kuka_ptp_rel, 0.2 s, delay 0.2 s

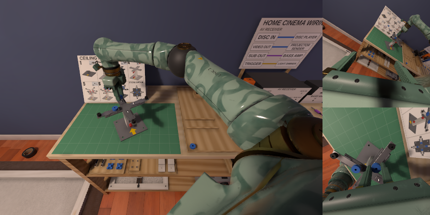R joints 103 21 -98 55 131 -106 -155, 630 -194 178, 1 0 -100, 66 -75 0, 26. L joints -31 45 82 140 -91 96 -30, 292 367 317, 67 -56 -49, -46 -83 32, 110. Torso joints 313. Base. Head -40 43. Camera 140 -53 532, 57 -47 -68, -64 -77 0

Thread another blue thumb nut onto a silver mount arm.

R: PTP_REL {A1 -0.42, A2 0.55, A3 0.01, A4 1.07, A5 -0.62, A6 0.63, A7 0.23}
R: GRIP(0.0)
L: PTP_REL {A1 0.02, A2 0.01, A3 0.03, A4 0.07, A5 0.00, A6 0.00, A7 0.07}
